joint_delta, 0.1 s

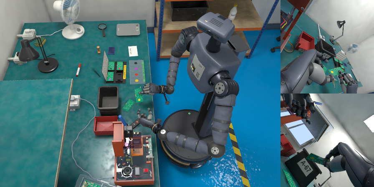R joints -5 31 -57 104 -105 -71 92, 429 -147 132, 92 -30 -27, 35 28 89, 0, tips 15 41 124, 17 53 126, 6 45 63, -11 43 56, -22 42 51. L joints 29 46 -61 99 142 -21 -7, 463 29 181, -27 -95 -13, -96 25 11, 27, tips 15 -18 124, 15 -76 125, 6 -43 74, -10 -40 66, -21 -39 59. Torso joints 738. Base. Camera 758 838 1542, -19 -56 -81, -95 32 0

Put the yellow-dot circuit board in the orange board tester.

R527444468468450515450500t501508497i501489496m500500500r500500500l501500500 L500500500500500500500499t500500500i500500500m500500499r500500499l500500500 B500500500
